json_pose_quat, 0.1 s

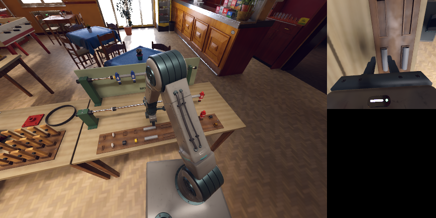R 461 181 79, 0 0 -100, -99 -13 0, 34. Base. Camera 1 144 765, 65 -6 -76, -9 -100 0
{"arm": {"position": [0.461, 0.181, 0.079], "rotation": [0.002, 0.751, -0.660, 0.000], "gripper": 0.034}, "base": [0.000, 0.000, 0.000]}

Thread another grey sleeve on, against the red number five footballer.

{"arm": {"position": [0.448, 0.206, 0.064], "rotation": [0.001, 0.751, -0.660, -0.001]}}
